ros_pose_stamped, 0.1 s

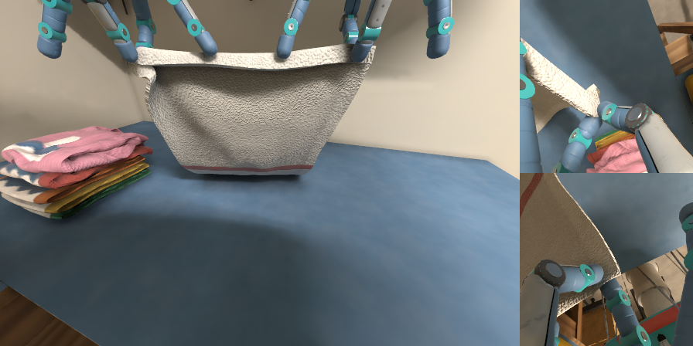R 390 -70 270, -15 -1 -99, -99 -7 15, 0, tips 0 -13 121, 76 0 121, 0 0 123, -76 0 122. L 370 166 267, -15 -2 -99, -99 -6 15, 0, tips 0 -2 121, 84 0 118, 0 -14 121, -84 0 118. Base. Head 6 31. Camera 166 9 253, 85 9 -52, 10 -99 0
right_pose: {position: {x: 0.3903, y: -0.0697, z: 0.2696}, orientation: {x: 0.729, y: -0.680, z: -0.053, w: 0.056}}
right_gripper: {position: 0.0000}
right_thumb: {thumb_x: 0.0000, thumb_y: -0.0129, thumb_z: 0.1207}
right_index: {index_x: 0.0758, index_y: 0.0000, index_z: 0.1215}
right_middle: {middle_x: 0.0000, middle_y: -0.0001, middle_z: 0.1233}
right_ring: {ring_x: -0.0756, ring_y: 0.0000, ring_z: 0.1218}
left_pose: {position: {x: 0.3702, y: 0.1662, z: 0.2672}, orientation: {x: 0.726, y: -0.683, z: -0.050, w: 0.060}}
left_gripper: {position: 0.0000}
left_thumb: {thumb_x: 0.0000, thumb_y: -0.0017, thumb_z: 0.1210}
left_index: {index_x: 0.0842, index_y: 0.0000, index_z: 0.1181}
left_middle: {middle_x: 0.0000, middle_y: -0.0144, middle_z: 0.1210}
left_ring: {ring_x: -0.0841, ring_y: 0.0000, ring_z: 0.1181}
base: {forward: 0.0000, left: 0.0000, turn_left: 0.000}
head: {pan: 0.101, tilt: 0.549}

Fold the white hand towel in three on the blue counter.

right_pose: {position: {x: 0.3823, y: -0.0710, z: 0.2779}, orientation: {x: 0.739, y: -0.667, z: -0.063, w: 0.070}}
right_thumb: {thumb_x: 0.0000, thumb_y: 0.0091, thumb_z: 0.1053}
right_index: {index_x: 0.0762, index_y: 0.0000, index_z: 0.1211}
right_middle: {middle_x: 0.0000, middle_y: -0.0350, middle_z: 0.0884}
right_ring: {ring_x: -0.0754, ring_y: 0.0000, ring_z: 0.1217}
left_pose: {position: {x: 0.3544, y: 0.1649, z: 0.2757}, orientation: {x: 0.741, y: -0.665, z: -0.064, w: 0.071}}
left_thumb: {thumb_x: 0.0000, thumb_y: -0.0234, thumb_z: 0.1022}
left_index: {index_x: 0.0839, index_y: 0.0000, index_z: 0.1185}
left_middle: {middle_x: 0.0000, middle_y: 0.0181, middle_z: 0.0961}
left_ring: {ring_x: -0.0839, ring_y: 0.0000, ring_z: 0.1185}
